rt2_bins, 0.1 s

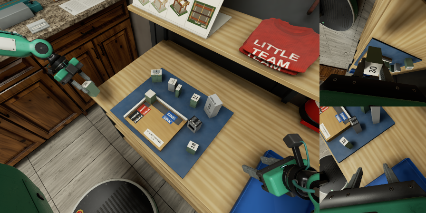R 602 -285 175, 19 41 -89, 91 -42 0, 58. L 425 398 162, 21 -58 -79, 95 33 1, 37. Base. Camera 344 -157 691, 35 39 -85, 69 -72 -5

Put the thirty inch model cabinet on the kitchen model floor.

0 128 128 128 128 128 128 120 127 126 129 127 128 115 192 128 128 128
